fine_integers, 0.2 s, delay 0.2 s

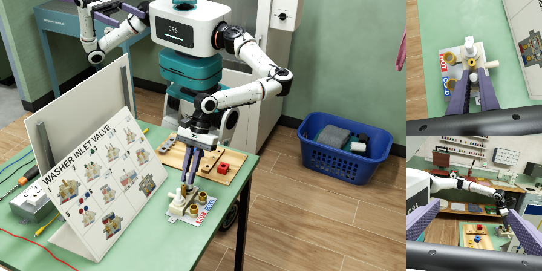R 306 -82 429, -2 99 -12, 100 3 3, 128. L 583 424 83, 46 7 -88, 15 -99 0, 15. Base. Camera 1347 1070 992, -64 -49 -59, -61 79 0
30614,-8189,42932,-12585,-13347,-11572,12800,58301,42357,8265,-30040,-2221,-7436,1484,0,0,0

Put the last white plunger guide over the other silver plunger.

30610,-8188,42932,-12585,-13348,-11572,12800,58301,42359,7919,-30039,-2226,-7446,512,-18,-5,1
